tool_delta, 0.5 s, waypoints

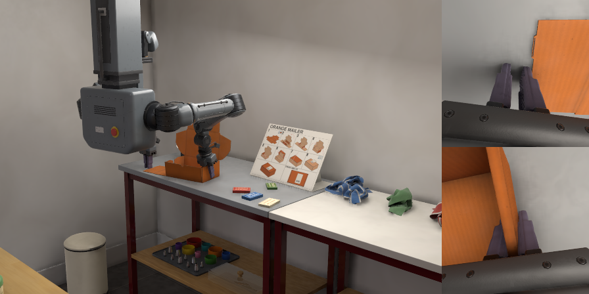R -57 763 2728, 18 95 27, 83 0 -56, 13. L -412 778 2968, 0 100 0, 74 0 -68, 16. Base. Camera 790, 0 22 98, 100 0 0

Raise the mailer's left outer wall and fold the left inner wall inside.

R496499507501501500487 L498510493492537494501 B500500500
